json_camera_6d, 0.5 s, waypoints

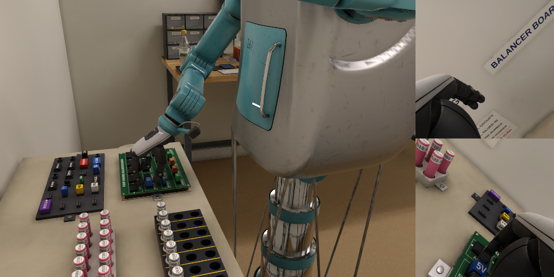R -151 104 876, -2 94 35, -97 6 -23, 11, tips 15 29 124, 15 65 125, 6 44 66. L -291 -277 574, -1 92 39, 97 -9 24, 96, tips 15 12 123, 21 -106 124, 4 -106 125. Base. Camera 476, 0 -92 -39
{"right": {"position": [-0.151, 0.104, 0.876], "rotation": [0.234, 0.347, -0.908, -0.972, 0.065, -0.225], "gripper": 0.011, "thumb": [0.015, 0.029, 0.124], "index": [0.015, 0.065, 0.125], "middle": [0.006, 0.044, 0.066]}, "left": {"position": [-0.291, -0.277, 0.574], "rotation": [-0.254, -0.379, 0.890, 0.967, -0.094, 0.237], "gripper": 0.096, "thumb": [0.015, 0.012, 0.123], "index": [0.021, -0.106, 0.124], "middle": [0.004, -0.106, 0.125]}, "base": [0.000, 0.000, 0.000]}

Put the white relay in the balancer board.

{"right": {"position": [-0.152, 0.092, 0.871], "rotation": [0.234, 0.350, -0.907, -0.972, 0.071, -0.224], "gripper": 0.012, "thumb": [0.015, 0.028, 0.124], "index": [0.015, 0.065, 0.126], "middle": [0.006, 0.044, 0.072]}, "left": {"position": [-0.290, -0.278, 0.574], "rotation": [-0.255, -0.378, 0.890, 0.967, -0.097, 0.235], "gripper": 0.096, "thumb": [0.015, 0.012, 0.123], "index": [0.021, -0.106, 0.124], "middle": [0.004, -0.106, 0.125]}, "base": [0.000, 0.000, 0.000]}
